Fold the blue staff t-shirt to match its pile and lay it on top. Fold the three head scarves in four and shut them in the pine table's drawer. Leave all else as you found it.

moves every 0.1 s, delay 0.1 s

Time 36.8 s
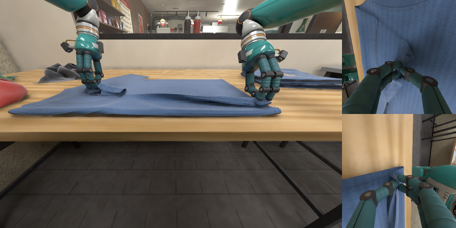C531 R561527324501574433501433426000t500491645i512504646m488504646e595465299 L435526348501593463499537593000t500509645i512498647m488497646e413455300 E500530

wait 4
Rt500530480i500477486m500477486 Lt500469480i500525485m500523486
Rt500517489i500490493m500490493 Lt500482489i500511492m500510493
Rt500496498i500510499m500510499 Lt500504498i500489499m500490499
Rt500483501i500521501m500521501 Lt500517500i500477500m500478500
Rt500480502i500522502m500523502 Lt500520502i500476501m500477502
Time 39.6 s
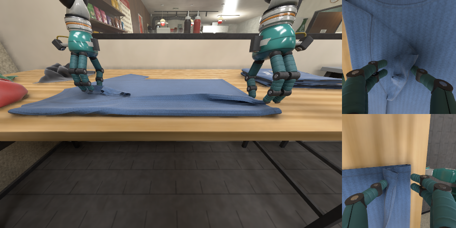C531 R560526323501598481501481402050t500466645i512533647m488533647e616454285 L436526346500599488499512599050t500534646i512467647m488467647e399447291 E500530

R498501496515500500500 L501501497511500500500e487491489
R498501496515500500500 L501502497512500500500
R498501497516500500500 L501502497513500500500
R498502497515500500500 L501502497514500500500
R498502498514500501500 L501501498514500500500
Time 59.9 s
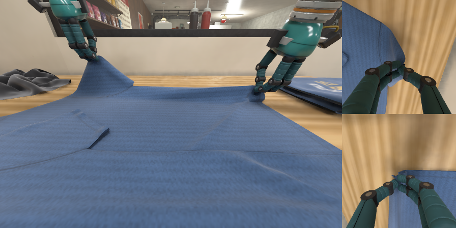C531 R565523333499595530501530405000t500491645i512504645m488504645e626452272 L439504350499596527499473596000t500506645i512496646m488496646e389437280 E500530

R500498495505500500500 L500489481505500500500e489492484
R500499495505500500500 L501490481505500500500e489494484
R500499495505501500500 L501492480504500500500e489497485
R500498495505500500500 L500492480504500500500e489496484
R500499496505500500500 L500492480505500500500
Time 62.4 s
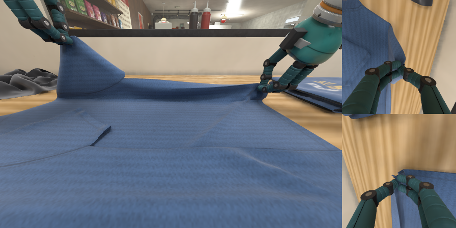C531 R565521330499587550501550413000t500491645i512504645m488504645e630452266 L440494329499589546498454589000t500506645i512496646m488496646e377433263 E500530

R500500510 L500500510 B490500500
R500500511 L500500511 B489500500
R500500513 L500500512 B488500500
R500500514 L500500513 B486500500
R500499514 L500499514 B486500500
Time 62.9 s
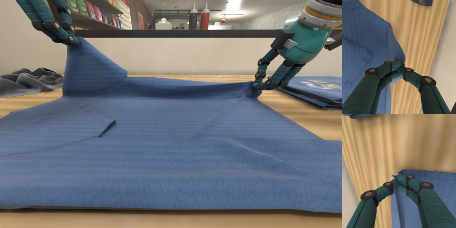C531 R565521336499587550501550413000t500491645i512504645m488504645e628453269 L440494335499589546498454589000t500506645i512496646m488496646e379433266 E500530

R500499514e495497507 L500499515 B485500500
R500500516e494498508 L500500516 B485500500
R500500516 L500500515 B484500500
R500501516 L500501516e507498508 B484500500
R500500516 L500500516 B484500500
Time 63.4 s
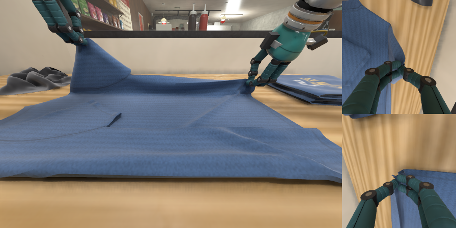C531 R565521344499587550501550413000t500491645i512504645m488504645e625454273 L440494343499589546498454589000t500506645i512496646m488496646e382434270 E500530

R500500516 L500500516 B484500500
R500500516 L500500516 B484500500
R500500516 L500499516 B484500500
R500500516 L500500516 B484500500
R500499515 L500500515 B485500500
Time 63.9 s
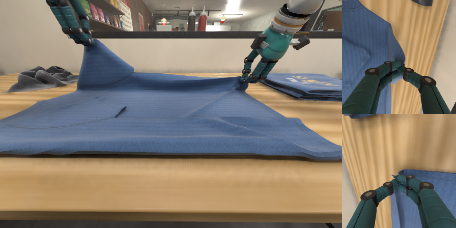C531 R565521353499587550501550413000t500491645i512504645m488504645e622455277 L440494353500589546498454589000t500506645i512496646m488496646e386434275 E500530

R500499515 L500500515 B486500500
R500500514 L500500514 B486500500
R500500513 L500500513 B487500500
R500500512 L500500511 B488500500
R500500511 L500501511 B489500500
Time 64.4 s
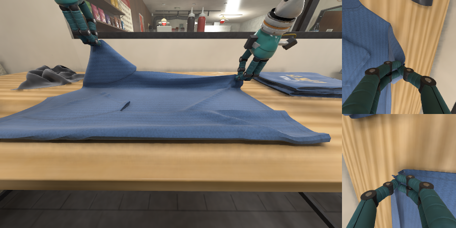C531 R565521361500587550501550413000t500491645i512504645m488504645e619457281 L440494361500589546498454589000t500506645i512496646m488496646e389435279 E500530

R500500510 L500501510 B491500500
R500500509 L499500508 B492500500
R500500507 L500500507 B493500500
R500500505 L500500506 B494500500
R500500504 L500500504 B496500500
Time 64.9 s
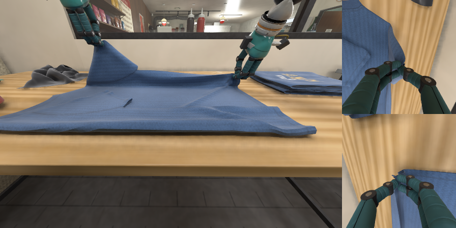C531 R565521366500587550501550413000t500491645i512504645m488504645e617458284 L440494365500589546498454589000t500506645i512496646m488496646e392436282 E500530

R500500503 L500500503 B497500500
hold
hold
hold
hold
hold
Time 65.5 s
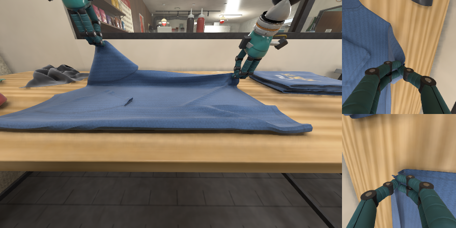C531 R565521368500587550501550413000t500491645i512504645m488504645e616458284 L440494367499589546498454589000t500506645i512496646m488496646e392436283 E500530

hold
hold
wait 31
Le499504501
Le497511502
Le496517503
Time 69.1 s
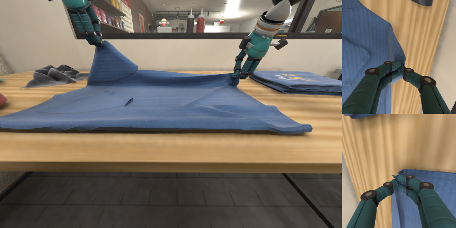C531 R565521368500587550501550413000t500491645i512504645m488504645e616458284 L440494367499589546498454589000t500506644i512496646m488496646e392437283 E500530

Le495522504
Re500499500 Le496522503
L500500500e497522503
Le499521504
L500501500e500522504
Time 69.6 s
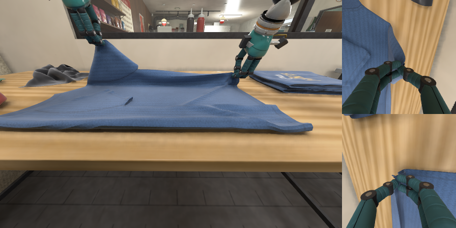C531 R565521368500587550501550413000t500491645i512504645m488504645e616457284 L440494367500589546499454589000t500506644i512496646m488496646e390449285 E500530

Le500521503
Le501524504
L500501500e503525504
Le504523504
Le505523504
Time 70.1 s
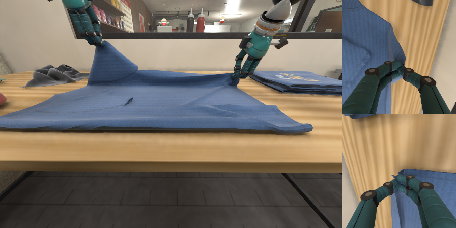C531 R565521368500587550501550413000t500491645i512504645m488504645e616458284 L440494367500588547499453588000t500506644i512496646m488496646e390460286 E500530

L499502499e507525505
Le509525505
L500501500e511525505
L500501500e511522504
R500500499501500500500 L500501497
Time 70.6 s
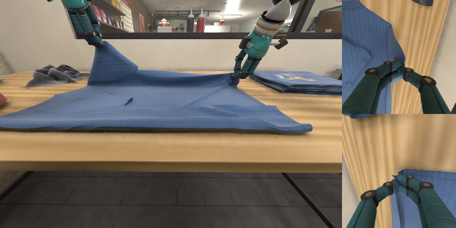C531 R565521368500587550501550413000t500491645i512504645m488504645e616458284 L440494367500588547499453588000t500506644i512496646m488496646e395476289 E500530

R500501498 L500502492
R500500496503500500500 L500501486501500499500
R500500495504500500500 L501502481502500498500
R501500495504500500500 L501504479503500499500
R501500495504500500500 L500504479503500499500
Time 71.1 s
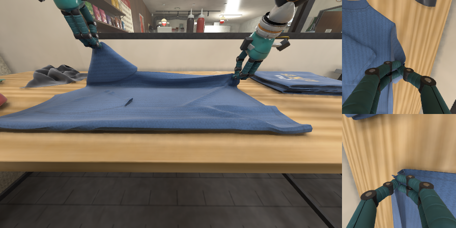C531 R565522366499584554501554416000t500491645i512504645m488504645e617458283 L440496360501587549498451587000t500506644i512496646m488496646e392479286 E500530

R500501494504500500500 L500505480502501499500
R500501494504500500500 L500507480502501499500
R500500495505500500500 L500508480503500498500
R500500495505500500500 L500508481503500498500
R500501494505500500500 L500508482502501499500
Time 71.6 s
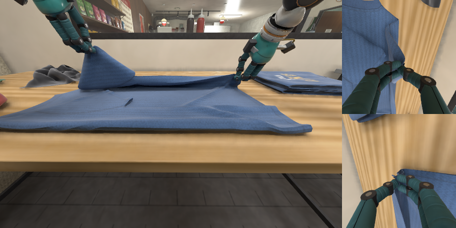C531 R565522363500579561501561421000t500491645i512504645m488504645e620458280 L440499349504584554497446584000t500506644i512496646m488496646e384482278 E500530

R501501494505500500500 L500509481502501499500
R500501494505500500500 L500510481503501498500
R500502494505500500500 L500511482504501498500
R500502494505500500500 L500513483505500499500
R500502494505500500500 L500514484505500499500
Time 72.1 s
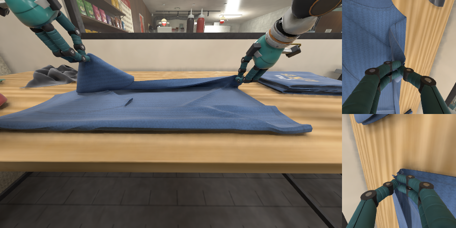C531 R565522360500573568501568427000t500491645i512504645m488504645e623460277 L440505339507580559497441581000t500506644i512496646m488496646e378486268 E500530

R500502495506500500500 L500515485505500498500e491513480
R500502495506500500500 L500515486505500498500
R500503495505500500500 L500517486505500499500
R501502496505500500500 L499517487506501499500
R501504495505500500500 L500518488505501499500
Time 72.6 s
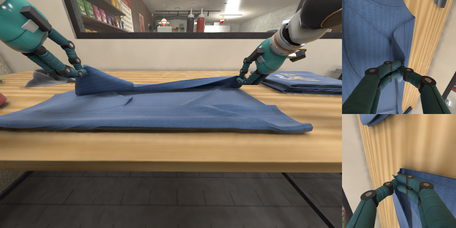C531 R565523357499566575501575434000t500491645i512504645m488504645e625462274 L440513331509574567496433574000t500506644i512496646m488496646e373491257 E500530

R500503495505500500500 L500518489505500499500
R500504496505500500500 L500519489505500499500
R500503496505500500500 L500519490504500499500
R500502496503500501500 L500514493503500499500
R500501498502500501500 L500510495502501499500
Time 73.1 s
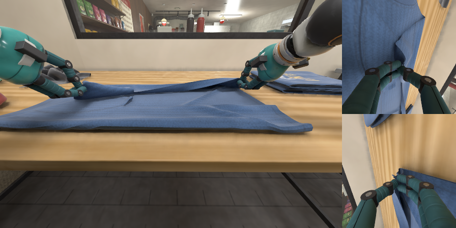C531 R565524355499559581501581441000t500491645i512504645m488504645e627465272 L440522325511567573494427568000t500505644i512496646m488496646e371497245 E500530

hold
L500501500501500500500
hold
hold
R500500500
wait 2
R500500498 L500500499499500500500
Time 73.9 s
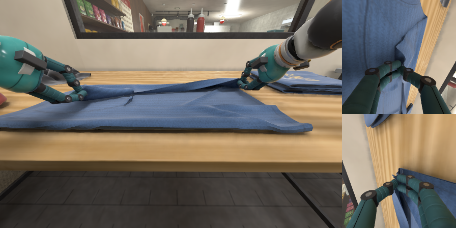C531 R565525355499558582500582442000t500491645i512504645m488504645e627466271 L440524324512566574494426567000t500505644i512496646m488496646e370499242 E500530

R500501496 L500500498
R500501495 L500500497
R500500493501501499500 L500500496499500500500
R501500492 L500500496e505513495
R500501493500500500500 L501500497e515533490
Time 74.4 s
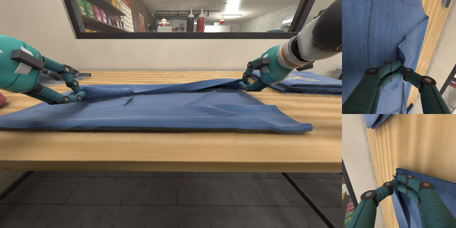C531 R565525352500557582501582443000t500491645i512504645m488504645e628466271 L440524323511567573494427568000t500505644i512496646m488496646e370499242 E500530

R500501495 L502498499e532556487
R501500496 L501499500e552571485
L497504498498499500500e555562484
R500500499 L497504497e532531491
Le509508498
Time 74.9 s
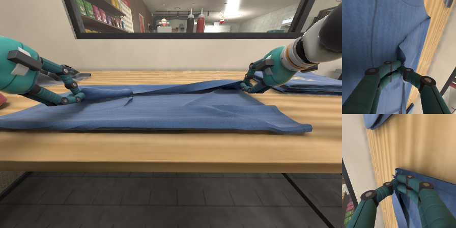C531 R566525350500557582501582443000t500491645i512504645m488504645e628466270 L440525322512568572494428569000t500505644i512496646m488496646e390527235 E500530

hold
R500500500
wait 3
R500499500t500526483i500483490m500483490 Lt500476485i500519489m500519489
Rt500509494i500498497m500499497 L500499500t500495495i500502496m500502496
R501498499t500492499i500512501m500513501 Lt500511500i500488500m500488500
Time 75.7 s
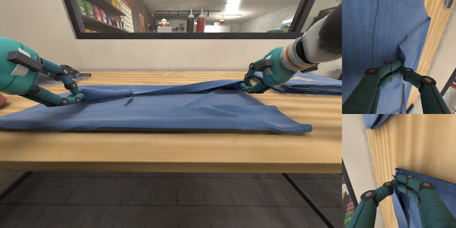C531 R565525350500557582501582443000t500491645i512504645m488504645e628466270 L440525322512568573494428569000t500506644i512496646m488496646e392529234 E500530

R501498499t500488501i500515502m500515502 L500499501t500515502i500485501m500485501
Rt500486501i500516502m500516502 L500499501t500517503i500484502m500485502
R500499500t500493501i500508501m500508501 Lt500508502i500492501m500492501
Rm500502500 Lt500502500i500498500m500498500
Rt500501500i500499500
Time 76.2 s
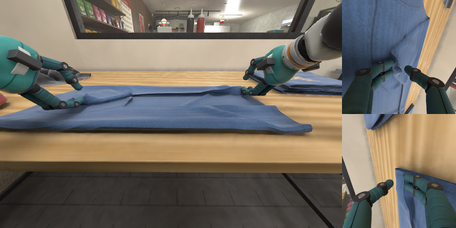C531 R566524349500557582501582443024t500479645i512520647m488520647e629465269 L440524322512568573494428569024t500521646i512480647m488480647e392529235 E500530

Ri500499500
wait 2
R500499496499500500500
R500499494498500500500 L500500499500501499500
R500499496
L500499500500500500500
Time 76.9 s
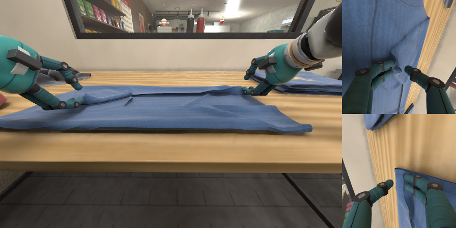C531 R566524348500558581501581442023t500480645i512519646m488520647e629464269 L440524322512568572494428569023t500521645i512480647m488480647e392529235 E500530

hold
L500500500
R500500499
R499500496498500501500 L500498499497500500500
R500498492496500501500 L500495499494500500500
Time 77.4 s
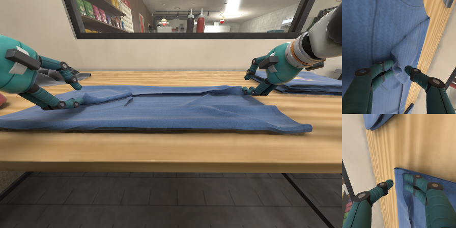C531 R566524347500559581501581441023t500480645i512519647m488520647e629464269 L440524322512568572494428569023t500521645i512480647m488480647e392529235 E500530

R500495487494500500500 L501490499489501500500e491483531
R500493483492500500500 L501486499486502501500e485472540
R499492484489502502500 L500484500487504503500e484467539
R500490486487506503500 L501483501488506504500e486465534
R500489488486507504500 L501482501489507504500e488463531
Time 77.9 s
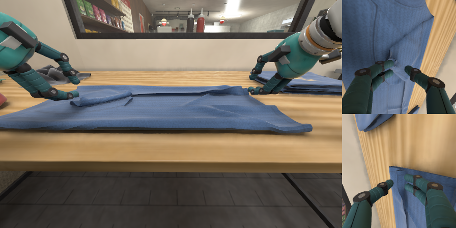C531 R566521340499569572498572431023t500480645i512519647m488520647e630459266 L440518321512581558498442582023t500521645i512480647m488481647e387518251 E500530

R500488489486507504500 L501482502489508504500e489463528
R501487489485507504500 L502482503489509505500e492463527
R501484490485507504500 L502480504490508505500e495462526
R500484491486508504500 L502480505490508504500e498463523
R500483492486508504500 L501479506490508504500e501464522
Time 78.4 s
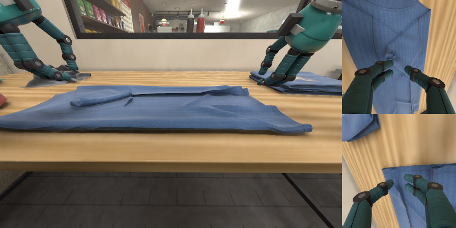C531 R566515333502586551483551416022t500480645i512519647m488519647e629452267 L441509321511592538515461591023t500521645i512480647m488481647e381497267 E500530

R500481495486507505500 L502478507490508505500e503465522
R500482497486507505500 L502479508490508505500e506467521
R500485498489505503500 L501482507493506503500e506475515
R500489499493503502500 L501488504495504502500e504484509
L501495502e502492505
